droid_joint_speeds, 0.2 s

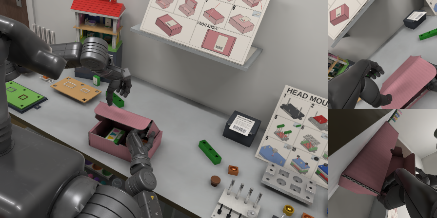R joints 14 26 -33 117 -29 -16 -34, 533 -97 109, 98 -16 8, 15 98 12, 0, tips 15 36 123, 23 48 124, 4 49 124, -12 50 120, -27 48 109. L joints 95 23 -72 103 57 -95 62, 522 29 214, 1 5 -100, -99 17 0, 57, tips 15 -10 124, 21 -83 125, 4 -83 125, -12 -83 122, -28 -85 109. Torso joints 225. Base. Camera -232 -383 793, 78 25 -58, 39 -91 13

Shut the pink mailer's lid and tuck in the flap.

[0.00, 0.00, 0.00, 0.00, 0.00, 0.00, 0.00, 1.00, 0.000, 0.000, 0.000, 0.000, 0.000, 0.000, 0.000, 0.000, 0.000, 0.000, 0.000, 0.000, 0.000, 0.000, 0.000, -0.25, -0.40, 0.32, -0.83, 0.57, 0.05, 0.60, 0.41, 0.000, 0.000, 0.000, 0.000, 0.000, 0.000, 0.000, 0.000, 0.000, 0.000, 0.000, 0.000, 0.000, 0.000, 0.000, -0.001, 0.000, 0.000, 0.00]
